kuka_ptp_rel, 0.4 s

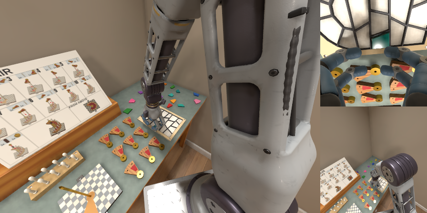R joints -19 21 133 7 27 157, 666 139 838, -3 5 -100, -81 -59 0, 36, tips 18 -27 131, 18 25 131, -18 19 129, -18 -20 129. Torso joints 346. Base. Head -12 44. Camera 313 173 1322, 70 -15 -70, -21 -98 0

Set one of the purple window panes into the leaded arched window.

PTP_REL {A1 -4.12, A2 6.85, A3 -17.65, A4 -0.36, A5 10.89, A6 2.49}
GRIP(59.7)
SET_thumb({thumb_x 0.0, thumb_y -8.0, thumb_z 7.7})
SET_index({index_x 0.0, index_y 8.9, index_z 7.4})
SET_middle({middle_x 0.0, middle_y 11.0, middle_z 8.0})
SET_ring({ring_x 0.0, ring_y -10.9, ring_z 8.0})
